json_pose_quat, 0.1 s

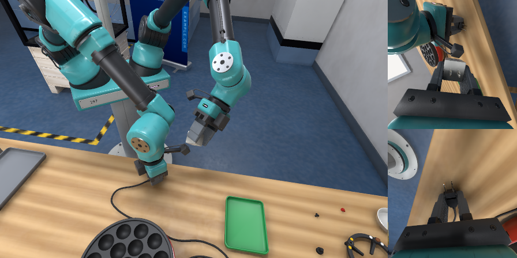R 687 -72 16, 0 0 -100, 100 3 0, 22. L 715 62 156, 20 -69 -70, 1 71 -70, 35. Camera 1034 -163 565, -60 39 -69, 50 86 5
{"right": {"position": [0.687, -0.072, 0.016], "rotation": [0.001, 0.697, 0.717, 0.001], "gripper": 0.022}, "left": {"position": [0.715, 0.062, 0.156], "rotation": [0.097, -0.035, 0.921, -0.376], "gripper": 0.035}}

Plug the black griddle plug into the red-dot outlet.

{"right": {"position": [0.685, -0.069, 0.031], "rotation": [-0.012, 0.709, 0.705, 0.005], "gripper": 0.014}, "left": {"gripper": 0.026}}
